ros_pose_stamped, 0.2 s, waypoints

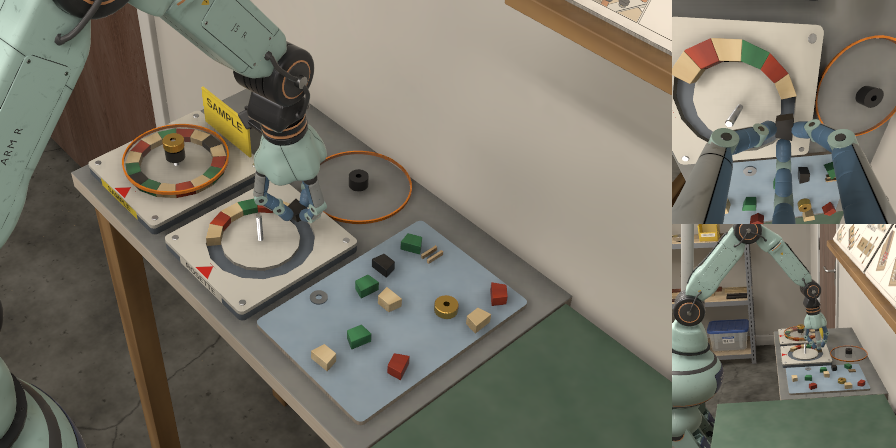R 483 80 61, 12 1 -99, 89 -44 11, 16, tips 0 -18 147, 15 10 146, -10 5 144. Base. Camera -82 -757 1002, 43 58 -69, 80 -60 -1
pose: {position: {x: 0.4832, y: 0.0797, z: 0.0612}, orientation: {x: 0.848, y: 0.526, z: 0.055, w: 0.029}}
gripper: {position: 0.0159}
thumb: {thumb_x: 0.0000, thumb_y: -0.0181, thumb_z: 0.1467}
index: {index_x: 0.0152, index_y: 0.0099, index_z: 0.1460}
middle: {middle_x: -0.0103, middle_y: 0.0054, middle_z: 0.1441}
base: {forward: 0.0000, left: 0.0000, turn_left: 0.000}

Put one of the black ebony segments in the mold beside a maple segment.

pose: {position: {x: 0.4937, y: 0.0933, z: 0.0522}, orientation: {x: 0.841, y: 0.537, z: 0.063, w: 0.032}}
gripper: {position: 0.0013}
thumb: {thumb_x: 0.0000, thumb_y: -0.0134, thumb_z: 0.1449}
index: {index_x: 0.0110, index_y: 0.0041, index_z: 0.1436}
middle: {middle_x: -0.0104, middle_y: 0.0056, middle_z: 0.1439}
base: {forward: 0.0002, left: 0.0000, turn_left: 0.000}
